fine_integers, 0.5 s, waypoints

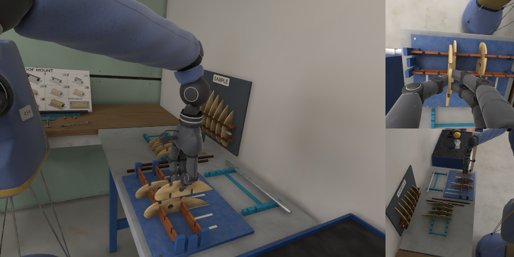R 626 -379 135, -1 5 -100, -17 98 6, 0, tips 0 -12 176, 15 10 178, -15 10 178. Base. Camera 439 -945 497, 32 89 -32, 95 -30 11
62584,-37945,13476,2629,-31243,-867,0,0,-1190,17572,1517,1033,17779,-1517,1043,17785,0,0,0

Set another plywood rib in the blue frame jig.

61965,-46259,11951,2616,-31220,-669,0,0,969,16499,1517,-758,16989,-1517,-667,16962,-13,-1,-2
